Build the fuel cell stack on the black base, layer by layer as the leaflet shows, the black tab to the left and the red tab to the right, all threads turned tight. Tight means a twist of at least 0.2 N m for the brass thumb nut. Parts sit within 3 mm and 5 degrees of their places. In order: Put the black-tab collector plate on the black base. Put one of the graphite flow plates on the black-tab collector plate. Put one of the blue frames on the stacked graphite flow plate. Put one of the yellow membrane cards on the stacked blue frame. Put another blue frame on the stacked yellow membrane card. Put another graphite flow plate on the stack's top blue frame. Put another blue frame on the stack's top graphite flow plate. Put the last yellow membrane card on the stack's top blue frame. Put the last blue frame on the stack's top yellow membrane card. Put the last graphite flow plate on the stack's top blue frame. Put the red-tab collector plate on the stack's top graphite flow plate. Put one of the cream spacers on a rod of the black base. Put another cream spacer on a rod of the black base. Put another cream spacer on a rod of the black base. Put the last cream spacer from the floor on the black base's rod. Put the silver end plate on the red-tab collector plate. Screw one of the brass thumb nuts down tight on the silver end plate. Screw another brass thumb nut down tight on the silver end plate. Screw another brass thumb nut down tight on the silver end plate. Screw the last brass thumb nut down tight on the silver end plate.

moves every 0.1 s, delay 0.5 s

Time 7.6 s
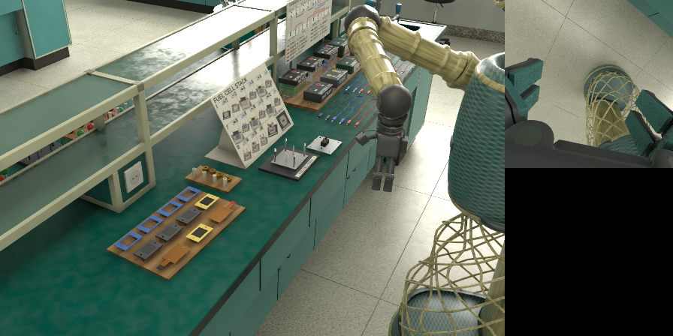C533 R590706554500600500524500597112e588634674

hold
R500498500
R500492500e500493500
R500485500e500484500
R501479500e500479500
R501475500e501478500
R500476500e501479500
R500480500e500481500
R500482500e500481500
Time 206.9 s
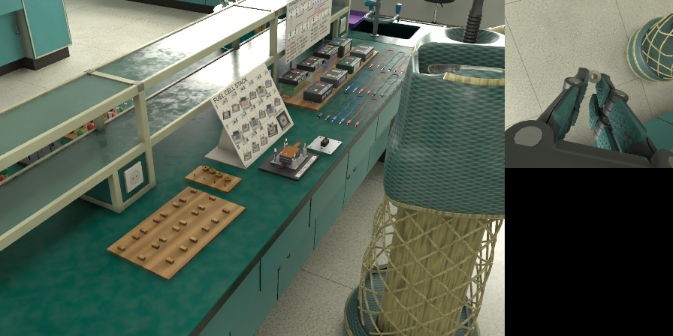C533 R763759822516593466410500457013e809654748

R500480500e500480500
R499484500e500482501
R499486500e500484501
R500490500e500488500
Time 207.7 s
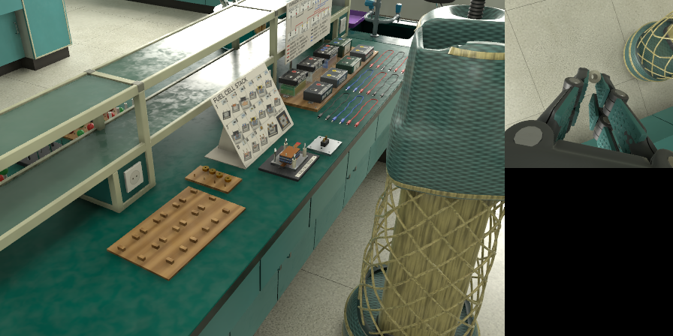C533 R763742822516593466410500457013e809636748

R499498500
hold
hold
B500500502
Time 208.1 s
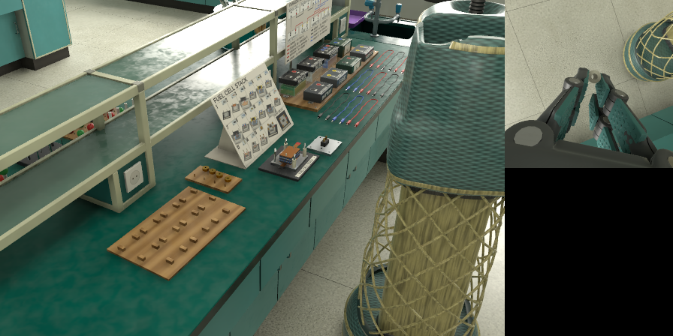C533 R763740822516593466410500457013e809633748

B499500506
B497500512
B495500519
B493500525
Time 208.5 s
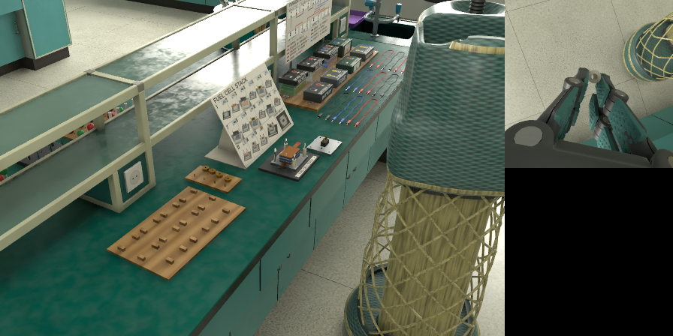C533 R763740822516593466410500457013e809632748

R498499500 B492500531
B491500537
B489500542
B488499548
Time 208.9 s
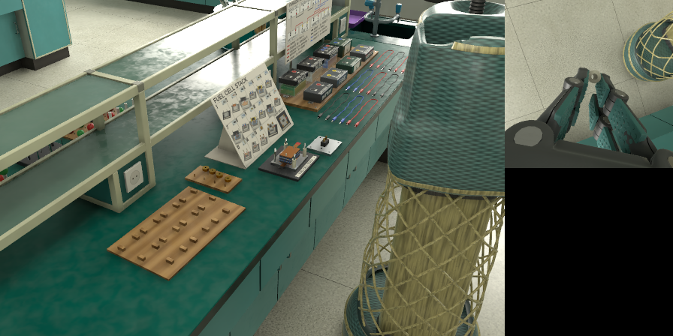C533 R758740823517593466411499454013e807633750

R498499499 B487499553
B486499557
B484499561
B483499566
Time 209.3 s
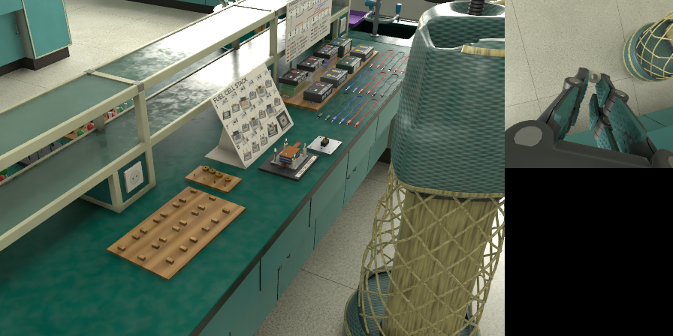C533 R738740828520593468416500445013e796632760

B483499570
R499499500 B482499573
B481499576
R499499499 B480498578
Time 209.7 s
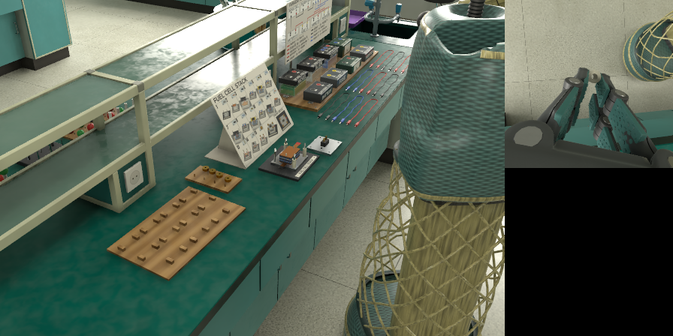C533 R705740831525593472427500432013e775633773

B479498580
B479498581
B480498581
R500500500 B479498582
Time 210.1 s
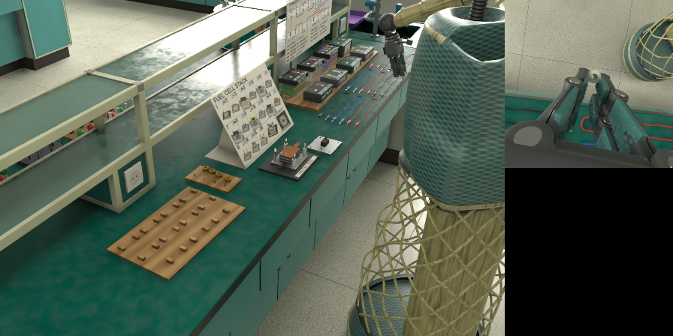C533 R663740827531593478443500418013e744633785

B479498582
B479498582
B479498581
B480498580
